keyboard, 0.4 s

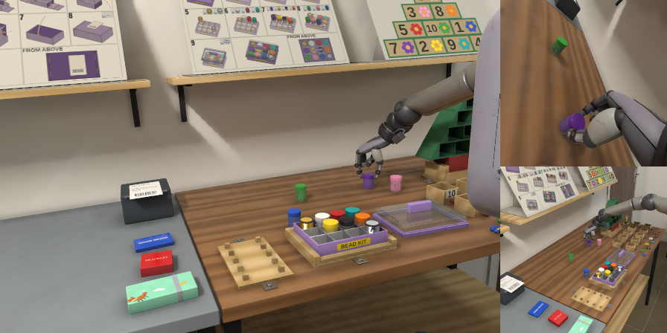R 307 325 1042, 0 100 0, -84 0 55, 15, tips 13 19 105, 13 57 106, 5 37 58, -9 34 51. Base. Camera 367, -2 26 97, 100 7 0

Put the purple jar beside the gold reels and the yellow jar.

> r5 w1 x15 middle 0 0 -3 ring 0 1 -1
